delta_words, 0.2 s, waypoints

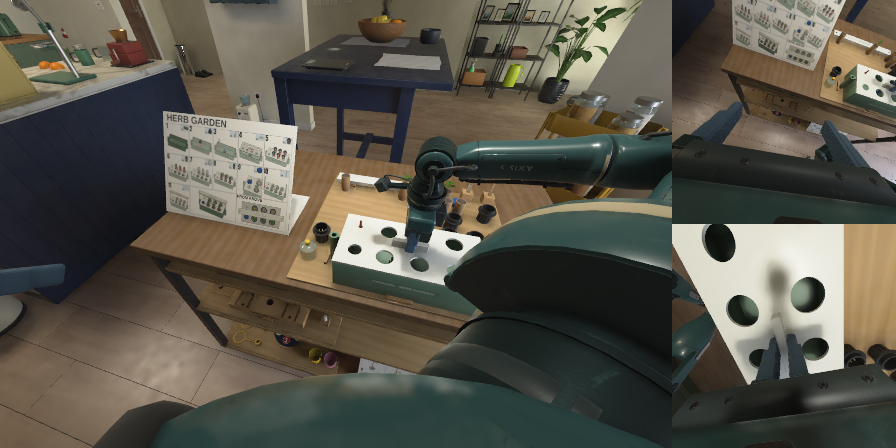R 167 419 376, 0 100 0, 27 0 96, 12. L -352 213 159, 13 70 70, 99 -1 -17, 110. Base. Head -35 44. Camera 533, 0 69 72, 100 0 0

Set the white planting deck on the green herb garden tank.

R up 1 tipaway 0 close 12 L right 0 B500500500
